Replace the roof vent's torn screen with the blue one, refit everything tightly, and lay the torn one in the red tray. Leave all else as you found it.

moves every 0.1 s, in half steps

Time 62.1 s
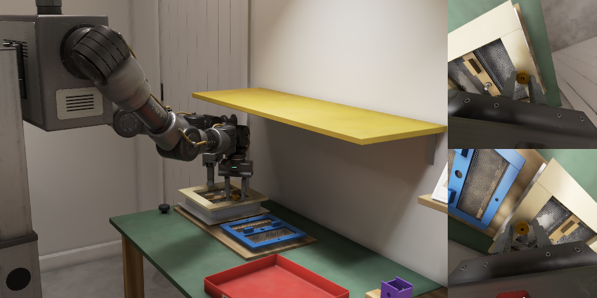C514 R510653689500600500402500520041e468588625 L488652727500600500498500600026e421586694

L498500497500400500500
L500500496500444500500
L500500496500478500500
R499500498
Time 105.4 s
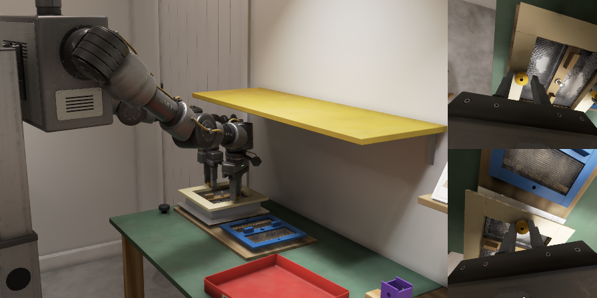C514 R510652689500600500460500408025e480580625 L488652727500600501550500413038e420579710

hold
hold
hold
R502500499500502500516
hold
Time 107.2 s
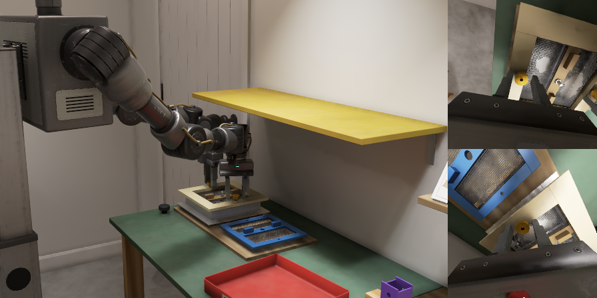C514 R510652689499600500400499494041e472587624 L488652727500600501550501413038e420579710

R500500500499608498500
R500500500500586500500
R500500500500548500500
R500500500
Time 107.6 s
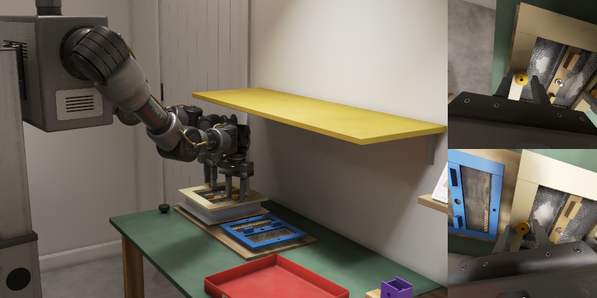C514 R510652689499600500416499555041e469589624 L488652727500600501550500413038e420579710

hold
hold
R499498498500498500460
hold
R500500500
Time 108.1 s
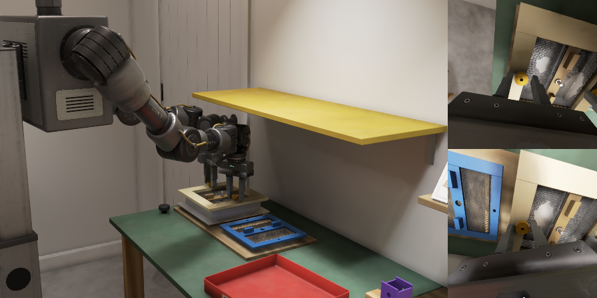C514 R510652689499600500418500557034e469589624 L488652727500600501550500413038e420579710

hold
hold
hold
R500502500500478500500
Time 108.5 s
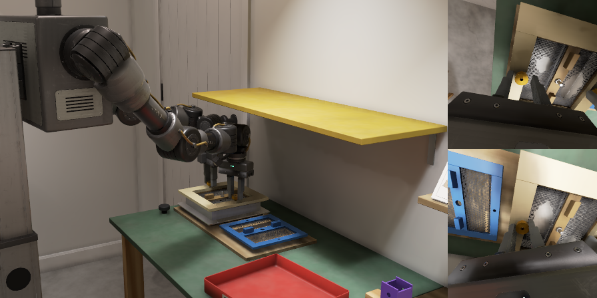C514 R510652689499600500417500556026e469589624 L488652727500600501550501413038e420579710

R500502500502440499500
R500500500500408500500
R500502500500394500500
R500502500500390500500
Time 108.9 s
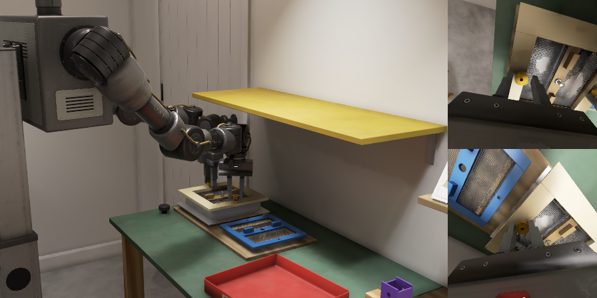C514 R510652689500600500400500501026e471588624 L488652727500600501550501413038e420579710

R500500500500390500500
R500502500500390500500
R500502500500392500500
R500502500500390500500
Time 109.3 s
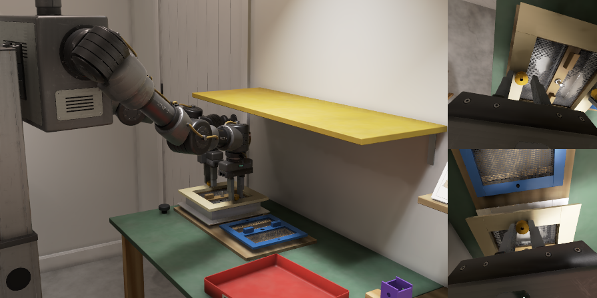C514 R510652689500600500424500435026e476584624 L488652727500600501550501413038e420579710

R500502500500392500500
R500502500500412500500
R500502500500452500500
R500502500500484500500
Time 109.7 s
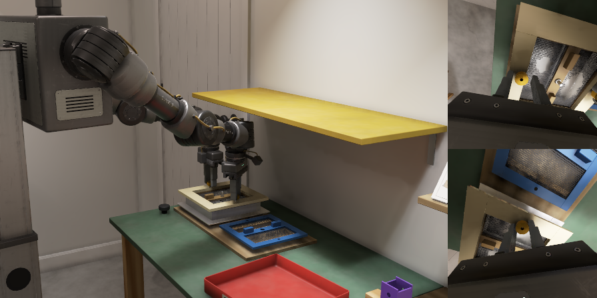C514 R510652689500600500464500407026e481579625 L488652727500600501550501413038e420579710

hold
hold
R500502500500502500515
hold
hold
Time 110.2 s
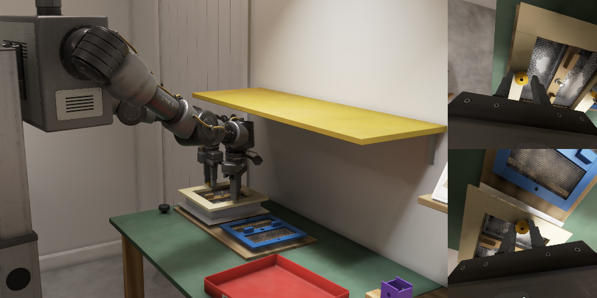C514 R510652689500600500464500407033e481579625 L488652727500600501550501413038e420579710

hold
hold
R500498500
R500498500500524500500
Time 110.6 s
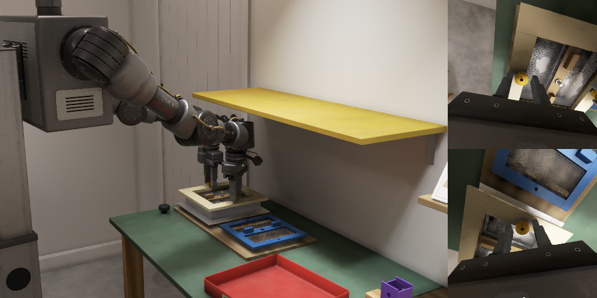C514 R510652689500600500463500407041e481579625 L488652727500600501550500413038e420579710

R500498500500568500500
R500500500500608500500e467538490
R500500500500626500500
R499500498500628500500
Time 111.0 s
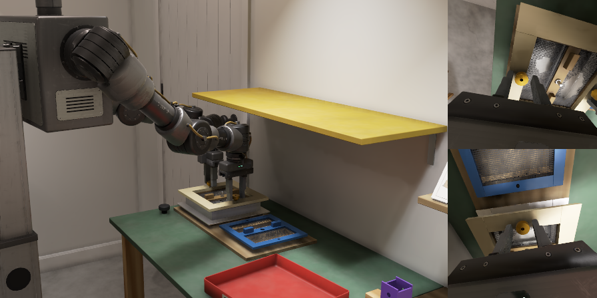C514 R510652689500600500418499442041e476584624 L488652727500600501550501413038e420579710

R500500500500626500500
R498500501499602498500
R500500500499556498500
hold
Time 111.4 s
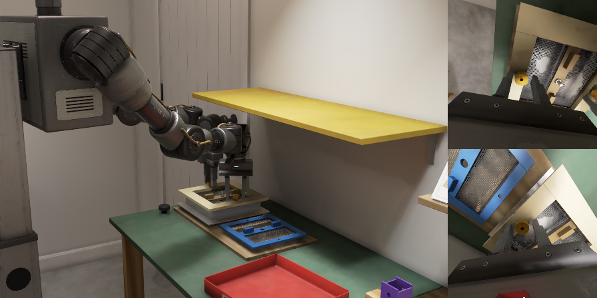C514 R510652689500600500400500505041e471588624 L488652727500600501550500413038e420579710

hold
hold
R500500500500500500460
hold
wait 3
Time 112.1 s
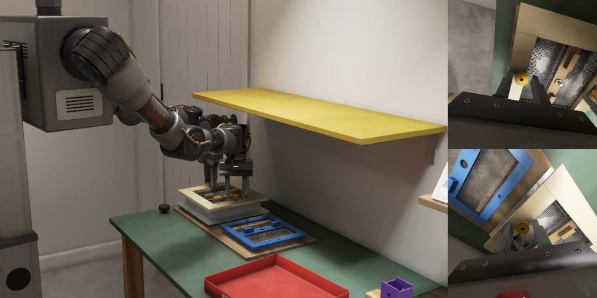C514 R510652689500600500400500506036e471588624 L488652727500600501550500413038e420579710

hold
hold
hold
R500500500500492500500
R500500500500452500500
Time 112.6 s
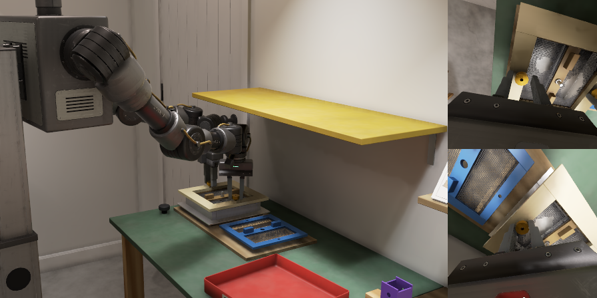C514 R510652689500600500400500504025e471588624 L488652727500600501550500413038e420579710

R500500500500410500500
R500500500500382500500
R500500500500374500500
R500500500500372500500
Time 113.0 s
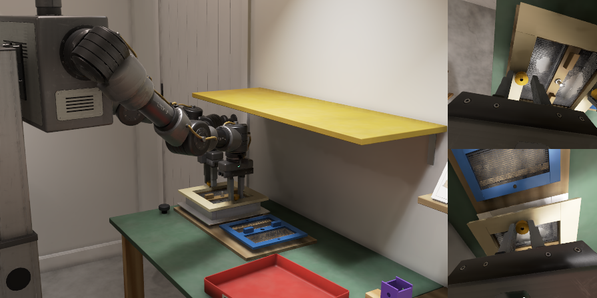C514 R510652689500600500419500441025e476584624 L488652727500600501550501413038e420579710

R502500499501380502500
R501500497501420502500
hold
R500500500
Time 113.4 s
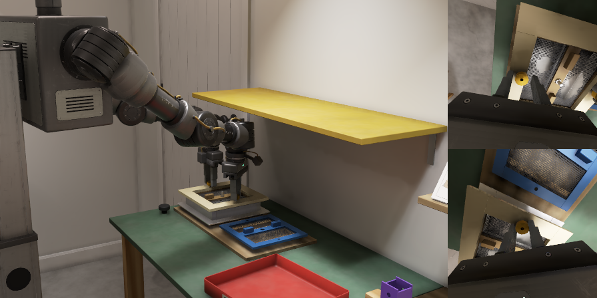C514 R510652689500600500463500407025e481579625 L488652727500600501550500413038e420579710

hold
hold
R500500500500500500511
hold
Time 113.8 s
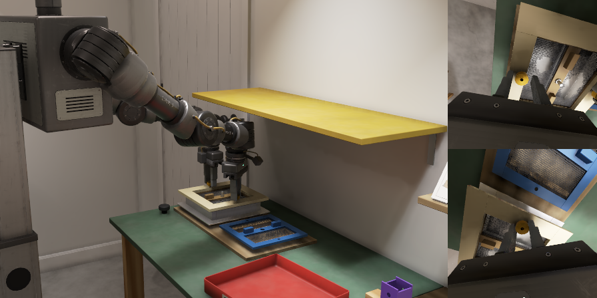C514 R510652689500600500464500407030e481579625 L488652727500600501550500413038e420579710

hold
hold
R500498500499496498500 L500500500502502496500
R500498500498490497500 L501500502505504490500
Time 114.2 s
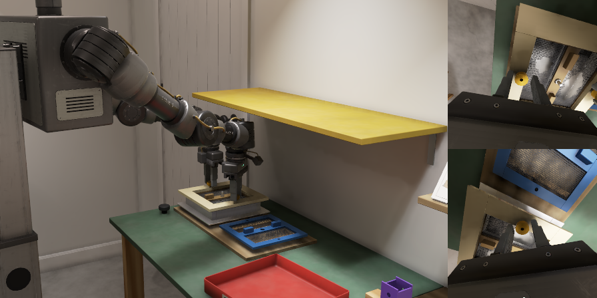C514 R510652689500600500465500406036e481579625 L489652727502600502550501413038e420579710

R499500498497480492500 L499500503509506480500
R501500497498472489500 L499500503513508473500
R501500497497466488500 L498500501517510468500
R502498496499462487500 L502498499520510464500
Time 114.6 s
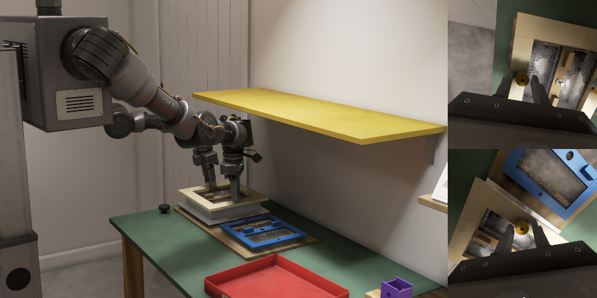C514 R511652689507600499483500401036e481580625 L489652728520597510545500411038e409590710

R502500496499460487500 L502498499517510463500
R502500496499460487500 L502498499515510464500
R503500501500460486500 L501498497512510471500e430530521
R503500501502462485500 L501498497508508479500
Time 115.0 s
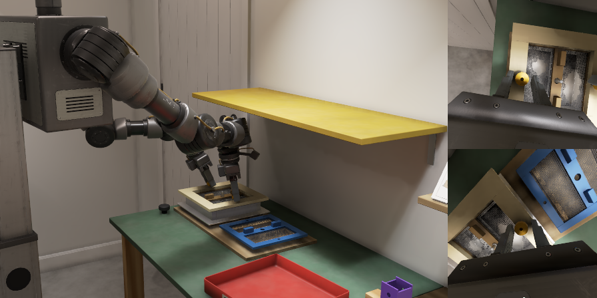C514 R511652689517599502510500400036e481582622 L489652727541590518539500408038e394598715

R502500499502462485500 L500498500504504488500
R502498499503462486500 L500498500503502493500
R503500501504460488500 L500500500
R501500502504460488500
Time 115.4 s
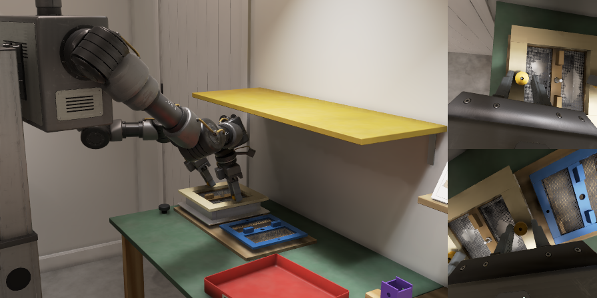C514 R511652688525596509535500406036e483585616 L489651727545588518538500407038e390599716

R501498502506462487500
R501498502506462487500
R500498500509462487500
R498500501510460489500
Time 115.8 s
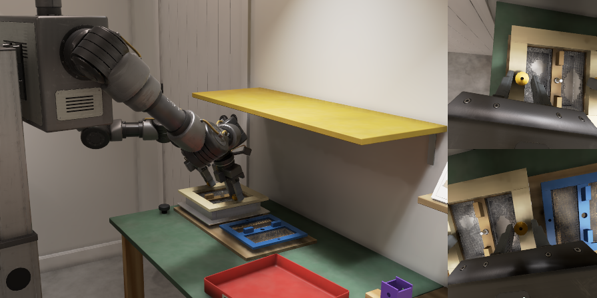C514 R511651689530593520558500418036e487587609 L489651727545588518538500407038e390599716

R498500501510460489500
R498498504508460490500e522504457
R498498504509464492500
R497498502510468494500
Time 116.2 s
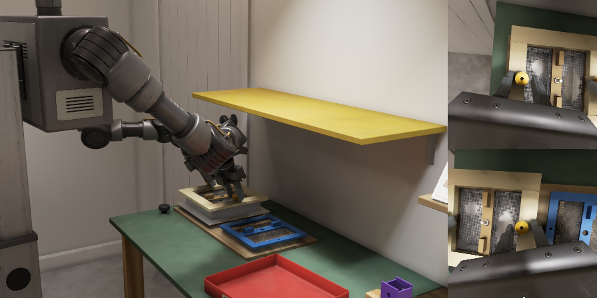C514 R511651689528590533576500435036e492587601 L489651727545588518538500407038e390599716

R498500501508474495500
R498500501507480496500
R498500501503488498500
R498498501502494499500
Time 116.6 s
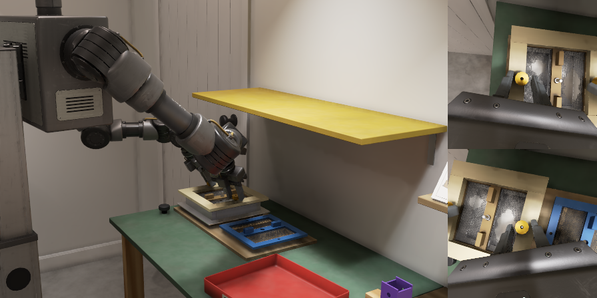C514 R511651690526588540583500445036e495587596 L489651727545588518538500407038e390599716

hold
hold
hold
R502500499500500500464 L500500500500500500463
hold
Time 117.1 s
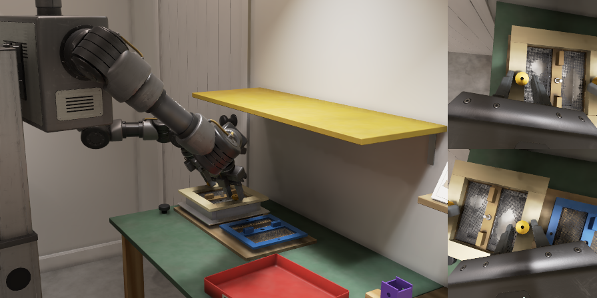C514 R511651690526588540584500445035e495587596 L489651727545588518538500407038e390599716

hold
hold
hold
R500498500 L499498498
L499496498
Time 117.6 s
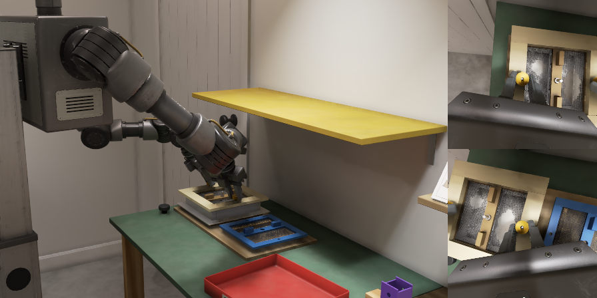C514 R511651690526588540584500445025e495587596 L489651727545588518538500407025e390599716

R500496500
R500494500 L500496500
hold
hold
